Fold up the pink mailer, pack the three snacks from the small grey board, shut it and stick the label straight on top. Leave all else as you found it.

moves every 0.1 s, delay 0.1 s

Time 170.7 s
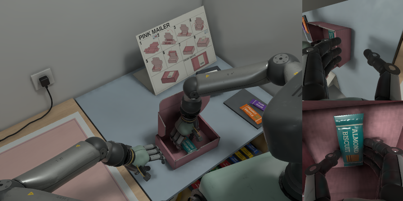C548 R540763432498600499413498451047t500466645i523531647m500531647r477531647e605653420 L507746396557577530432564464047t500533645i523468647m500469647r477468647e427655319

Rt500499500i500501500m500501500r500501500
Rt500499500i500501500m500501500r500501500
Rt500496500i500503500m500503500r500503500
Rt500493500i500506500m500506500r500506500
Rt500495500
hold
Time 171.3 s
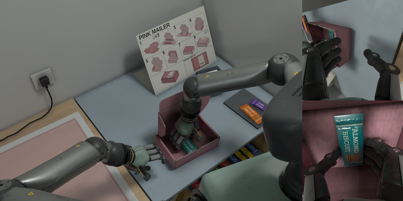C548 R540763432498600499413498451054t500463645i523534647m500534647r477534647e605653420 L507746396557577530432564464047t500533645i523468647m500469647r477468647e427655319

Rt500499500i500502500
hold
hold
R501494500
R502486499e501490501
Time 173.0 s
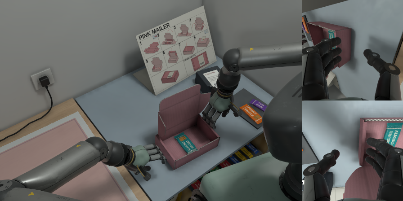C548 R575740444499600500417499444057t500462645i523537647m500537647r477536647e636635420 L507746396557577530432564464047t500533645i523468647m500469647r477468647e427655319

R549502521500497500500t500503500r500498500
R550504522500497500500t500501500i500498500m500499500r500499500e527499492
R549505522500496500500i500499500r500499500
R548505522500496500500t500501500i500498500m500498500r500499500
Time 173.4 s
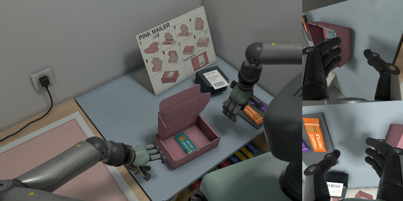C548 R597741454499600500420499440054t500464645i523535647m500535647r477535647e650635416 L507746396556577530432564464047t500533645i523468647m500469647r477468647e427655319

R548507521499496500500i500499500
R547507522500496500500i500499500r500498500
R548507523500496500500i500499500r500499500
R549506523500496501500t500501500i500498500m500499500r500498500
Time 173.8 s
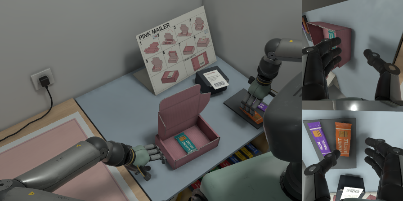C548 R618744464499600499424498435052t500464645i523534647m500534647r477534647e659636413 L507746396556577530432564464047t500533645i523468647m500469647r477468647e427655319

R549506522500496501500t500504500m500498500
R545505520500497500500t500501500i500499500m500499500r500499500e502512500
R527503512
hold
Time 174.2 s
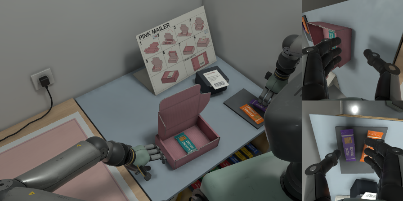C548 R638747473498600498428497431049t500466645i523533647m500533647r477533647e662640411 L507746396556577530432564464047t500533645i523468647m500469647r477468647e427655319

R499498499
hold
hold
hold
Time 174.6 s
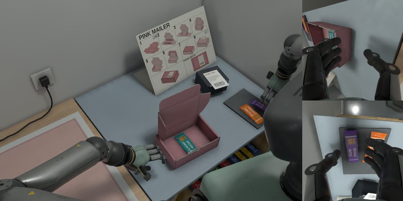C548 R639747473498600498428498431049t500466645i523533647m500533647r477533647e663641411 L507746396556577530432564464047t500533645i523468647m500469647r477468647e427655319

hold
hold
hold
R494512505500499500500t500501500i500499500m500499500r500499500
R490524510500498500500t500505499i500498500m500498500r500497500
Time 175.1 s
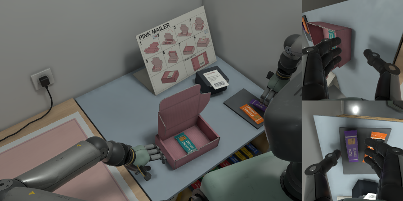C548 R639747473498600498428498431049t500466645i523533647m500533647r477533647e663641411 L507746396556577530432564464047t500533645i523468647m500469647r477468647e427655319

R491526509t500502500r500498500
R495520506t500502500
R498516502t500505499i500497499m500497499r500497499
R500513499t500501500i500499500m500499500r500499500
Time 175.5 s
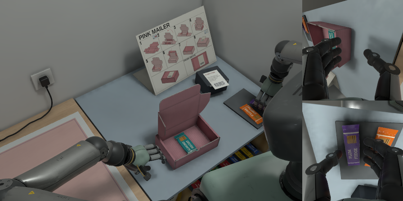C548 R635757478499600498429498430045t500468645i523531647m500531647r477531647e654647415 L507746396556577530432564464047t500533645i523468647m500469647r477468647e427655319

R500508498i500499500m500499500
Rt500498500
hold
Rt500501500i500498500m500498500r500498500
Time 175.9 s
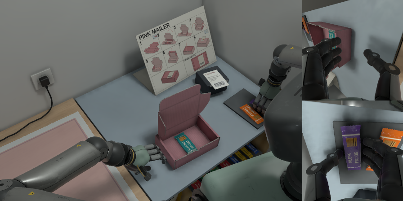C548 R635761478499600498429498430042t500470645i523530646m500530647r477530647e653650416 L507746396556577530432564464047t500533645i523468647m500469647r477468647e427655319

Rt500505501i500495500m500495500r500495500
Rt500508501i500492500m500492500r500491500
Rt500510500i500490500m500490500r500489500
Rt500503499i500499500m500499500r500498500
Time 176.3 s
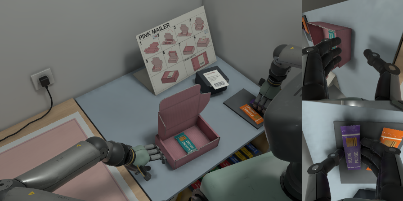C548 R635761478499600499429498430034t500472645i523524647m500524647r477524647e653650416 L507746396556577530432564464047t500533645i523468647m500469647r477468647e427655319

Rt500507498i500499499m500499499r500499499
Rt500510497i500498499m500498499r500498499
Ri500497499r500497499
R499500498t500510497i500496499m500496499r500496499
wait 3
R499497498
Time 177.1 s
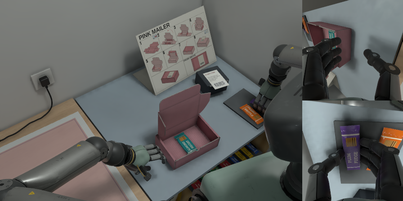C548 R635761478499600499429498430031t500474645i523523646m500523646r477523647e653650416 L507746396556577530432564464047t500533645i523468647m500469647r477468647e427655319

R499494498t500508498
R500487498
R500480498t500507498m500497499
R498469497
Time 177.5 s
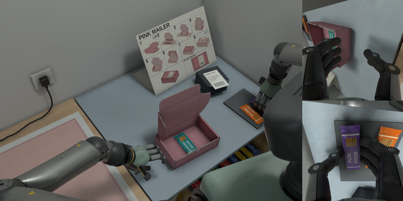C548 R635758478499600498429498430031t500474645i523523646m500523646r477523647e654648415 L507746396556577530432564464047t500533645i523468647m500469647r477468647e427655319

R494461494
R484465488500501500500i500497499r500497499
R475476482500502500500
R465485476500503500500e501491499
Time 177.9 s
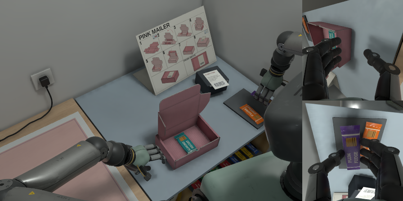C548 R630744474498600499428498430031t500474645i523523646m500523646r477523647e659640413 L507746396556577530432564464047t500533645i523468647m500469647r477468647e427655319

R459492472500504500500e497494501
R455495470500504500500e493497503
R454496470500504500500e489498505
R454496469499504500500
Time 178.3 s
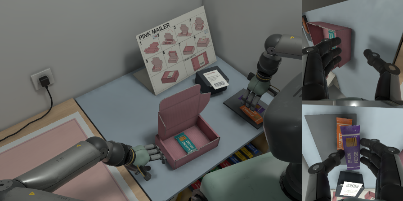C548 R612741463498600499424498435031t500474645i523524646m500523646r477523647e659637413 L507746396556577530432564464047t500533645i523468647m500469647r477468647e427655319

R455496470499505500500
R454497470500504500500
R453497470500504501500
R453498471500504501500
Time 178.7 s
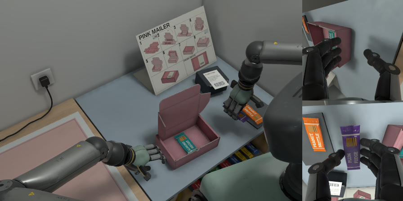C548 R591739450499600499420498440031t500474645i523524646m500523646r477523647e652638416 L507746396556577530432564464047t500533645i523468647m500469647r477468647e427655319

R453500473500504500500
R452501474499503500500e462502510
R451502475499503501500e460501508
R452502475500503501500e458503505
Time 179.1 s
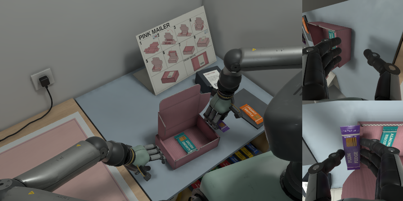C548 R570739439498600498417498445031t500474645i523524646m500523646r477523647e638639420 L507745396557577530432564464047t500533645i523468647m500469647r477468647e427655319

R452503474500503500500e453497503
R452501475500504500500e450496500
R455501477
R473501484500502501500
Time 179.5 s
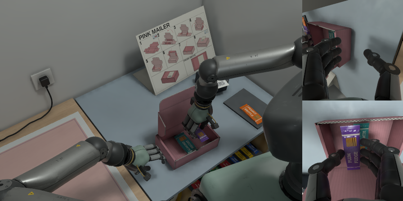C548 R548741429498600499414498449031t500474645i523524646m500523646r477523647e619638422 L507746396557577530432564464047t500533645i523468647m500469647r477468647e427655319

R492500495
R502499500
hold
hold
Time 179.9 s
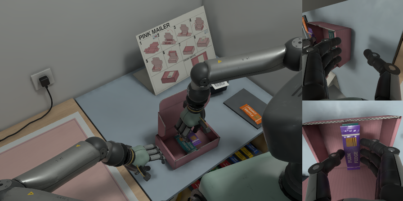C548 R543741426498600499413497450031t500474645i523524646m500523646r477523647e612639421 L507746396556577530432564464047t500533645i523468647m500469647r477468647e427655319

hold
hold
R502499500
hold
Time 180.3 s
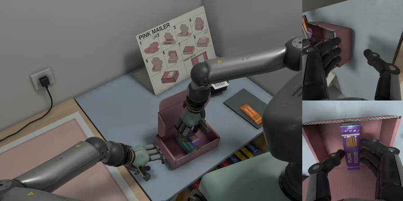C548 R543741426498600499413497450031t500474645i523524646m500523646r477523647e613639421 L507746396557577530432564464047t500533645i523468647m500469647r477468647e427655319

hold
Rt500506499r500496499
hold
R501509501500500499500
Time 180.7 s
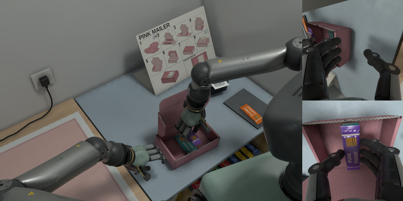C548 R543741426498600499413497450032t500474645i523523646m500523646r477523647e613639421 L507746396557577530432564464047t500533645i523468647m500469647r477468647e427655319

R501526503
R500536503
R500534502
R502527500501500500500
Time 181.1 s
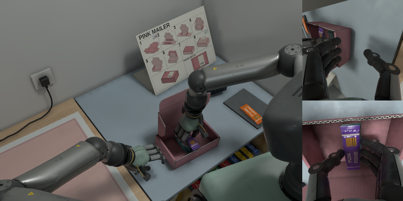C548 R543753428499600498413498450032t500474645i523523646m500523646r477523647e610645421 L507746396557577530432564464047t500533645i523468647m500469647r477468647e427655319

R501518499
R501508499t500503500i500498500m500498500r500498500
R501502500t500500499i500499500m500499500r500499500
Rt500499500i500501500m500501500r500501500
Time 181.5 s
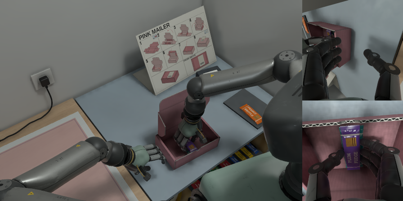C548 R543759428499600499413499450032t500473645i523524646m500523646r477523647e608651421 L507746396557577530432564464047t500533645i523468647m500469647r477468647e427655319

Ri500501500m500501500r500501500
Rt500499500i500502500m500502500r500502500
Rt500499500i500502500m500502500r500502500
Rt500495500i500505500m500505500r500505500
Rt500494500i500506500m500506500r500506500
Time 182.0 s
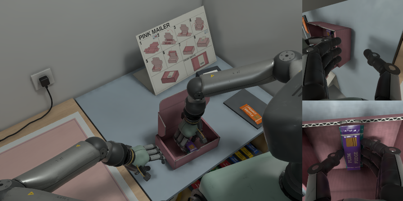C548 R543760428499600499413499450036t500472645i523526646m500526646r477526647e608651421 L507746396557577530432564464047t500533645i523468647m500469647r477468647e427655319

Rt500496500
hold
hold
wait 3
R501496499
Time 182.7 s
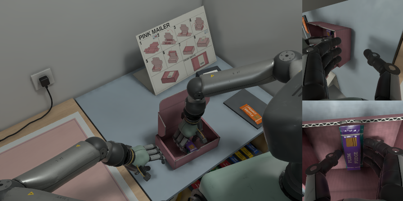C548 R543760428499600499413499450046t500467645i523531646m500531646r477531647e608651421 L507746396557577530432564464047t500533645i523468647m500469647r477468647e427655319

R501491499
R502483499e502489501
R502474498e504483501
R502467497e504480502
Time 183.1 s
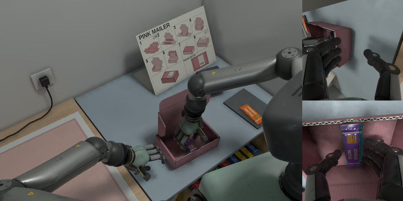C548 R543755428499600499413499450046t500467645i523531646m500531646r477531647e609648421 L507746396557577530432564464047t500533645i523468647m500469647r477468647e427655319

R503463496e506478501
R515470503t500499500i500501500m500501500r500501500
R534483515
R549494524500500499500t500498500i500502500m500502500r500502500
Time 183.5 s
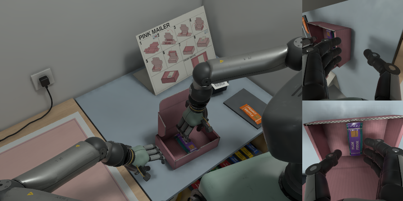C548 R548741428499600500413499450047t500467645i523532646m500532646r477531647e614639422 L507746396557577530432564464047t500533645i523468647m500469647r477468647e427655319

R553497527 L502499500500500500500
R552498526t500498500i500502500m500502500r500502500e540494497
R552498526t500498500e538495495
R551498525501500499500t500498500i500502500m500502500r500502500e536495493
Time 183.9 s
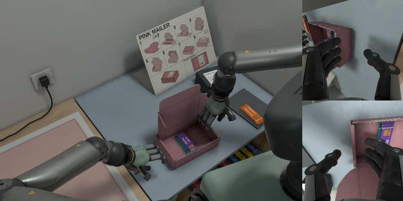C548 R570740440499600500413499450050t500466645i523533646m500533646r477533647e633637421 L507746396557577530432564464047t500533645i523468647m500469647r477468647e427655319

R553500524t500498500
R552502523t500498500i500502500m500502500r500502500
R554506522500500500500t500498500
R554509520t500498500i500502500m500502500r500502500
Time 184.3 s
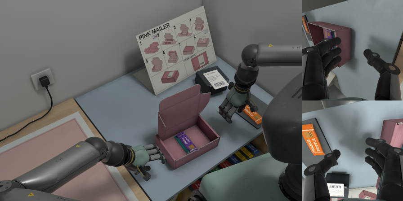C548 R593741451500600500413500450053t500464645i523535646m500535646r477535647e649636417 L507745396557577530432564464047t500533645i523468647m500469647r477468647e427656319

R554510519499500500500t500498500e523503491
R553510518499500501500t500498500i500502500m500502500r500502500e520502491
R552510519t500498500
R541508514
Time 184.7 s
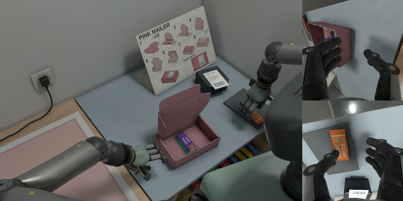C548 R617746459499600499413498450057t500462645i523537646m500537646r477536647e661637412 L507746396557577530432564464047t500533645i523468647m500469647r477468647e427655319

R519503506
hold
hold
hold
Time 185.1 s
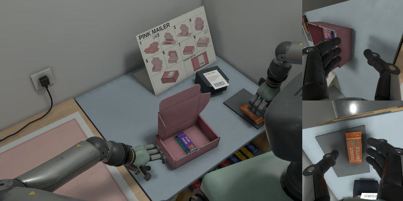C548 R625747462499600499413498450058t500461645i523537646m500537646r477537647e665639410 L507746396557577530432564464047t500533645i523468647m500469647r477468647e427655319

hold
hold
hold
hold
R493511507500499501500t500501500i500499500
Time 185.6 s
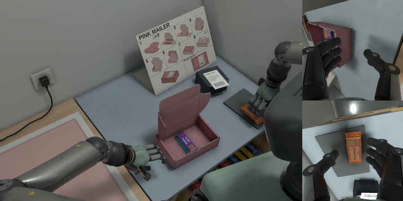C548 R625747462499600499413499450058t500461645i523537646m500537646r477537647e665639410 L507746396557577530432564464047t500533645i523468647m500469647r477468647e427655319

R487524514i500500501
R487526513i500499500m500499500r500499500
R492520509i500499500
R497516504
